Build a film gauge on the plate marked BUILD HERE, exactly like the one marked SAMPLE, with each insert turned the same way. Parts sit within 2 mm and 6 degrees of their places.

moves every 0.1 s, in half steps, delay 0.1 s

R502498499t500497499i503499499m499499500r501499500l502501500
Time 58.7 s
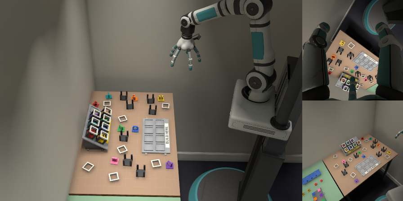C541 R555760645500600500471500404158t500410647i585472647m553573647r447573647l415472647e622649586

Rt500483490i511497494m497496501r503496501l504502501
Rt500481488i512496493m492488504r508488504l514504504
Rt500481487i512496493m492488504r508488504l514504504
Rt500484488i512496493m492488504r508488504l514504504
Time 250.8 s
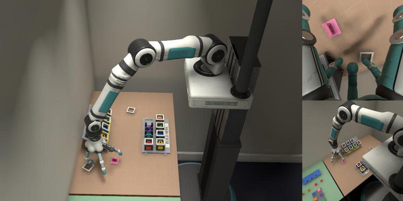C541 R439828516500600500401500489099t500381627i611464629m520527648r512483593l468489647e495684540

Rm497495501l506502501
Rm496495500l506502500
Rm495493498l507503499
Rm495493498l508503498
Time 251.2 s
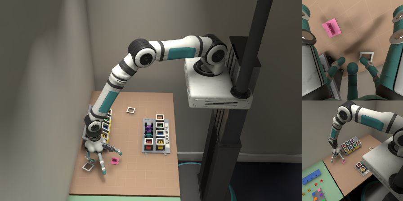C541 R439828516500600500401500489096t500381627i611464629m517523649r512483593l473491649e495684540

Rl507502499
Rl505501499
hold
hold
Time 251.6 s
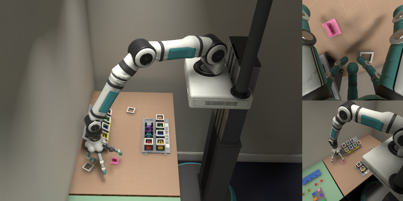C541 R439828516500600500401500489090t500381627i611464629m511515647r512483593l482494647e495684540

R485500487
R465504472
R454508462
R450508459
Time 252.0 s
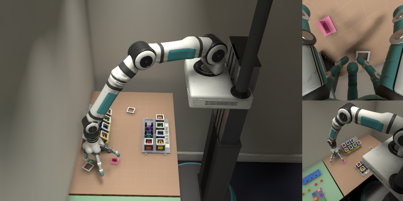C541 R435829513500600500401500489089t500381627i611464629m511515647r512483593l482494647e495688539

R458506467
R470502479
R487498491
hold
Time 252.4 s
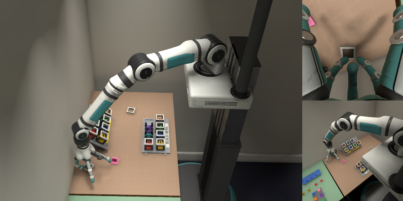C541 R426831505501600500401501489089t500381627i611464629m511515647r512483593l482494647e495700537

R503498501
hold
R503502501
R501516502
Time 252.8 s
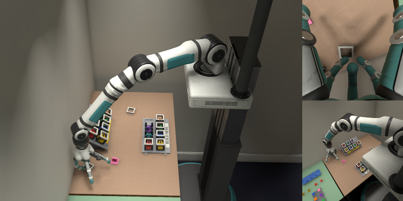C541 R425831504500600500401500489089t500381627i611464629m511515647r512483593l482494647e496701537

R501530502
R503530501
R504524503
R504512503
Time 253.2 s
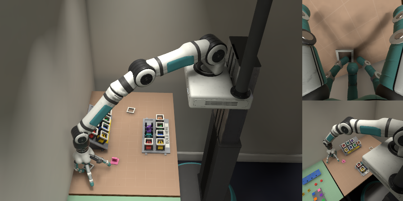C541 R425837504500600500401500489089t500381627i611464629m511515647r512483593l482494647e496707537

hold
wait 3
Rm496495500l506502500
hold
hold
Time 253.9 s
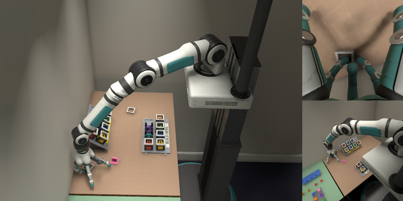C541 R425838504500600500401500489089t500381627i611464629m511514647r512483593l483494647e496709537

Rm496495499l506502499
Rm497495499l505502499
Rm497496500
Rl504501500
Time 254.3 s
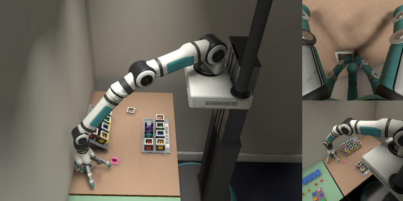C541 R425838504500600500401500489084t500381627i611464629m506509647r512483593l490496647e496709537

Rm496496499l505502499
Rm495495498l505503499
Rm494494497l507504498
Rm494494496l508505496
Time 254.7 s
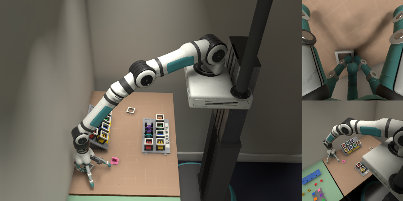C541 R425838504500600500401500489083t500381627i611464629m506507648r512483593l491496648e496709537

Rm495495496l507505495
hold
R503494501
R503484501
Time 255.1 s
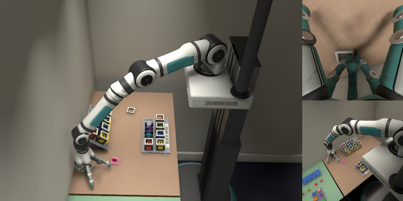C541 R425838504500600500401500489083t500381627i611464629m506507648r512483593l492497648e496709537

R508456494
R516436482
R531466457
R543512440
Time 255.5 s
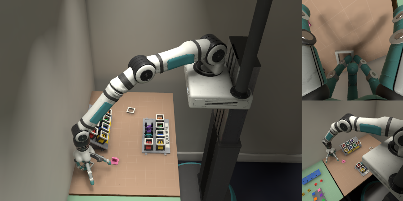C541 R427830502500600500401500489083t500381627i611464629m506507648r512483593l491497648e496700536

R533538456
R512538483
R504524500
hold
